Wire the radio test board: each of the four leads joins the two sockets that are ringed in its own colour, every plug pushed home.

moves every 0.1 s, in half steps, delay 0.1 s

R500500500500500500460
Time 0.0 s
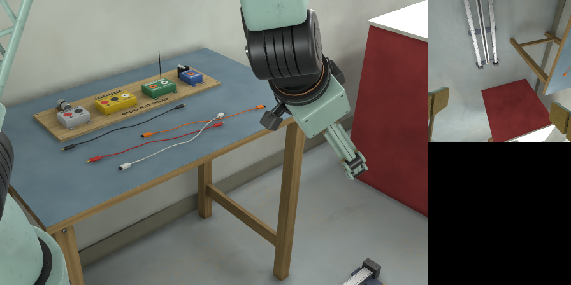C532 R553626456535575556453462580176e480453399

R490500507502492499460
R472502519505478497460
R456504531509466498460
R446504536511460499460
R440508541511458499460
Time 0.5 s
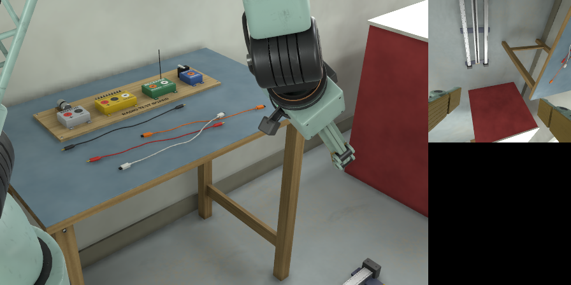C532 R545626461525571565437460567129e484455398

R433510543512458501460
R430512547512458501460
R428514548512458501460
R425516551512458503460
R422518553512458503460
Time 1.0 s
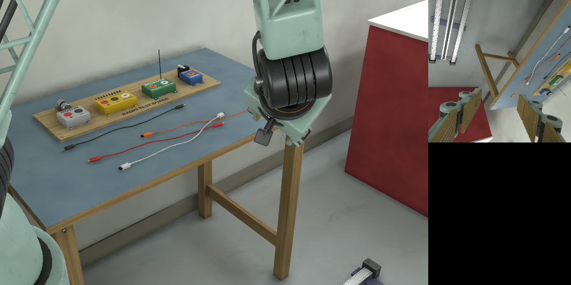C532 R529629472503566575420457541064e492459400

R418518553512458503473
R418520555513458504500
R417520557513458504500
R415522557513458504500
R410522559512458501500
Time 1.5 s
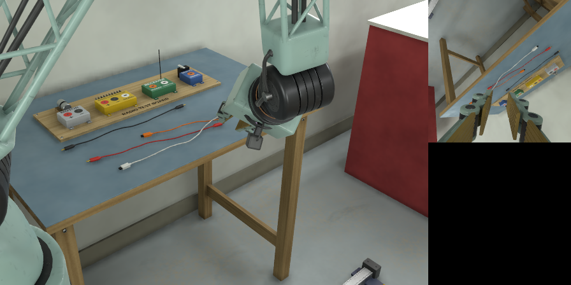C532 R508633485474559577412453506030e503468411

R410524559512458501500
R410526559513458504500
R408526559513460504500
R410526559513460504500
R406526560512460501500
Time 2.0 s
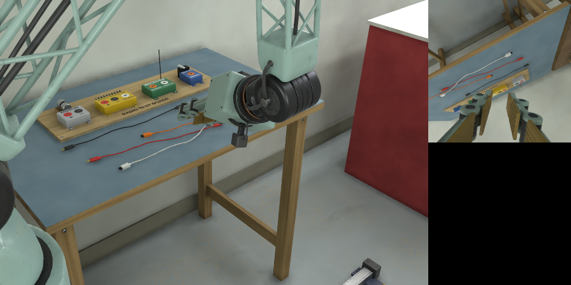C532 R485640501447551568417453470030e511479431

R410528561512460501500
R408530561514460502500
R410530561513460504500
R408530559513462504500
R409530557514462502500
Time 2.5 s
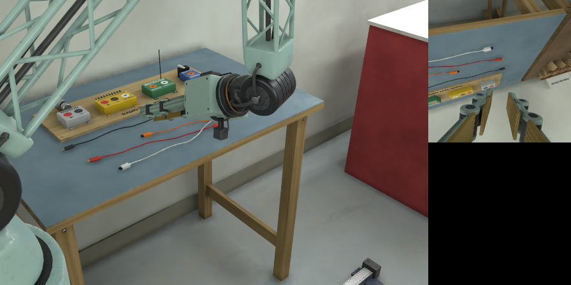C532 R461647516425544549435457438030e509492459

R411532556514462502500
R413532558514462502500
R415532557514464502500
R416532553514464502500
R421530552514464502500
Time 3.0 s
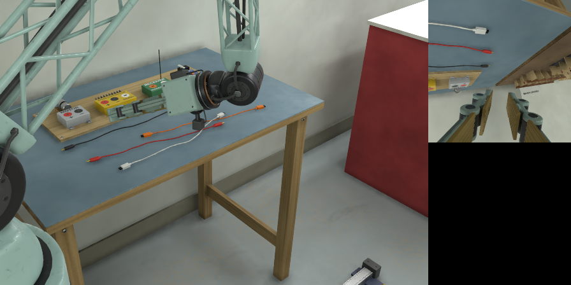C532 R437656531410538522465466413030e495509491

R422532553515464500500
R425532549515464500500
R429532546514464502500
R433532543514464502500
R436530540514466502500
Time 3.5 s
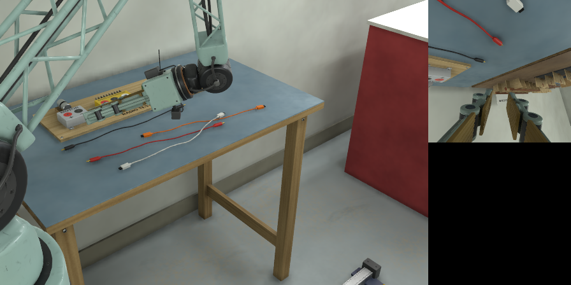C532 R419663543407536495495475403030e481520509

R441528537515466500500
R446530535515466500500
R451530532514464502500
R457528527514464502500
R462528524514464502500
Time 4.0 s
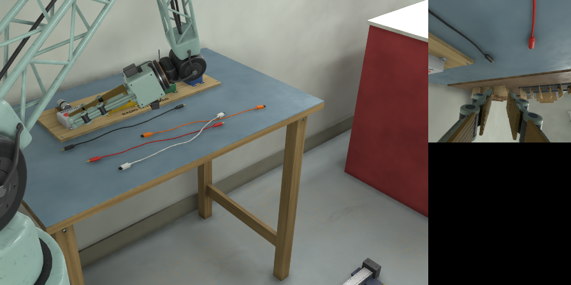C532 R405671552413537468529487405030e463534524

R468526518514464502500
R475526516515466500500
R482524512513464499500
R488522505512464501500
R494518505508472500500
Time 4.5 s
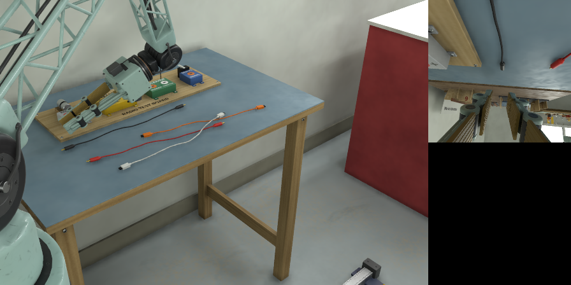C532 R399677556427542446559497419030e447545534

hold
R500502500502498501500
hold
hold
R500508500
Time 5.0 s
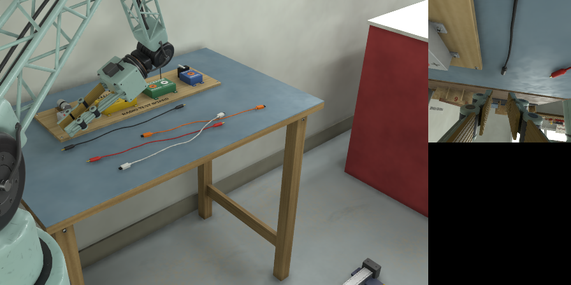C532 R398679556432543440566500425030e442549536

R502526501
R502540501
R502542499500502500490
R502538499
R502536501
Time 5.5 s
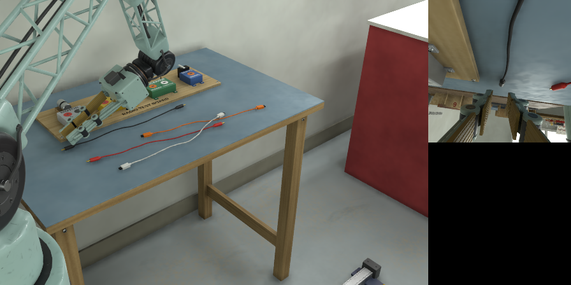C532 R398687556432543441566500425024e442555538

R499530502
R500524500
R500516500
hold
hold
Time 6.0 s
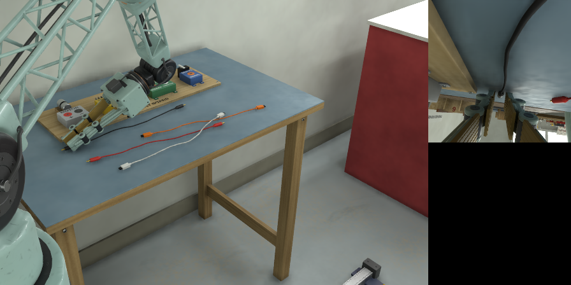C532 R399691556431542440566500425020e443560539

R500506500
R500502500503500497490
R500502500503500497490
R500502500501500498490
R500502500500500500487
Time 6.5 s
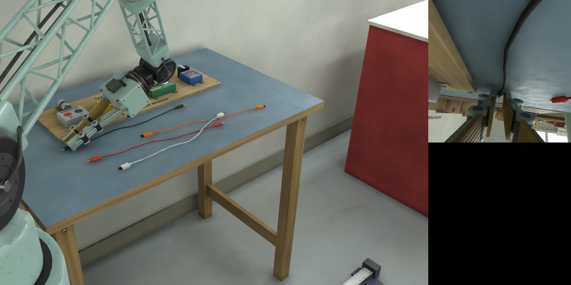C532 R399691556432543441566500424010e443559539

hold
hold
hold
hold
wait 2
R499482504511496499500
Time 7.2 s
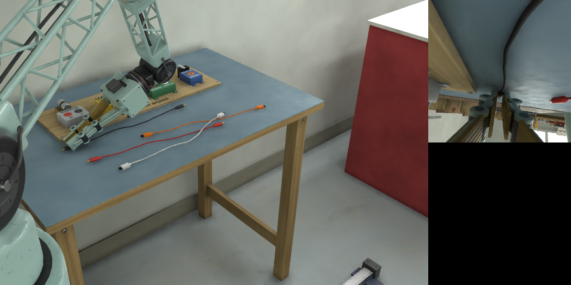C532 R399691556432543441566500425009e443560539

R500466506520490497500
R499454510530486496500
R500456515535482495500
R498458520535480495500
R500462523535480495500
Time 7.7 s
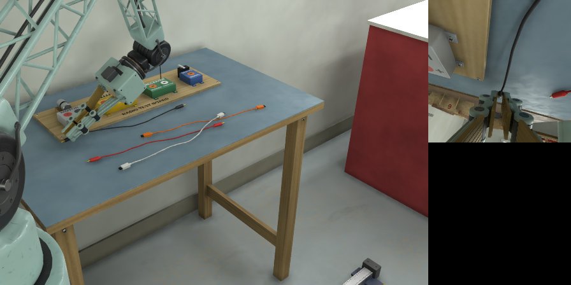C532 R398684558437554444572513432009e439544535

R500466523536482498500
R500468523536482498500
R499470525536482498500
R499472527537480496500
R499474527537480496500
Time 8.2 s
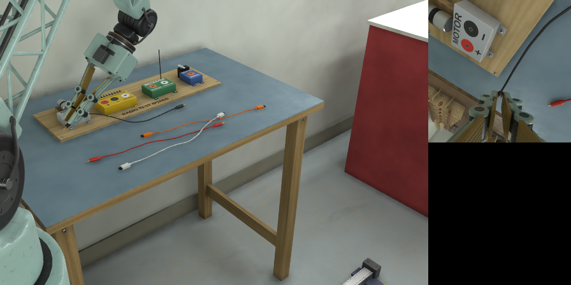C532 R398674565447573456583532454009e431521525

R498474529537482496500
R498476529537482496500
R500476529536480498500
R500480529534480497500
R500482529535482495500
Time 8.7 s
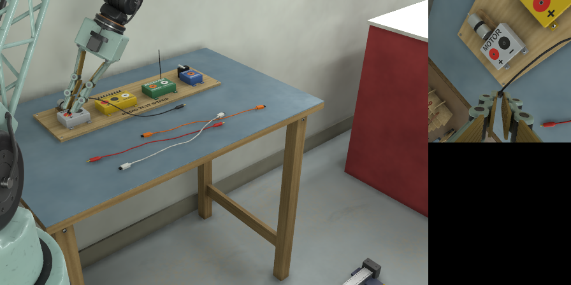C532 R398669571455584471589540479009e427509518

R498484529535482495500
R498484529537480496500
R498488529537480496500
R499490527535480493500
R499492525535480493500
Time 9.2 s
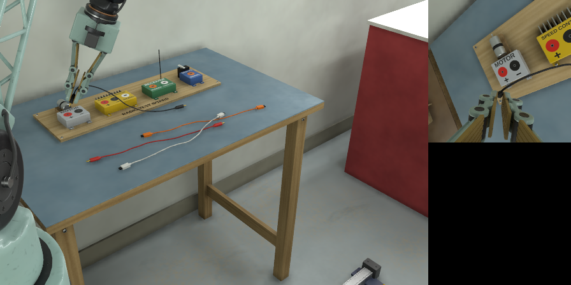C532 R397665580461592493591540511009e423496509

R499496527535480493500
R501500525533480493500
R499504525533480493500
R498508520532478490500
R499512518532478490500
